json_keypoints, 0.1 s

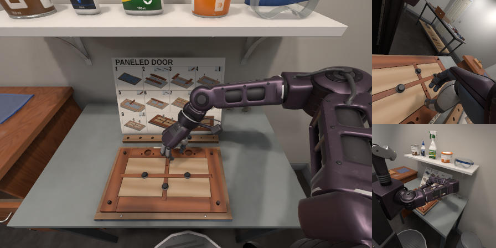R 384 -28 95, 0 0 -100, -35 94 0, 24, tips 12 21 104, 20 57 106, 5 58 105, -8 34 56, -18 33 50. Base. Camera 128 -16 516, 66 -12 -74, -17 -98 0
{"arm": {"points": [383.8, -28.2, 214.6, 391.7, -48.7, 94.6, 376.6, -7.7, 94.6], "thumb": [12.5, 21.3, 104.3], "index": [20.4, 57.2, 105.6], "middle": [5.1, 58.0, 105.4], "ring": [-8.1, 33.8, 55.6], "little": [-18.0, 33.0, 49.6]}, "base": [0.0, 0.0, 0.000]}

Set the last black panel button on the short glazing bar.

{"arm": {"points": [411.2, -44.1, 205.3, 419.2, -64.5, 85.3, 404.1, -23.5, 85.3], "thumb": [12.5, 22.1, 104.7], "middle": [5.0, 58.1, 105.4], "ring": [-8.2, 33.7, 55.3], "little": [-18.0, 33.2, 49.4]}, "base": [-0.1, 0.0, 0.000]}
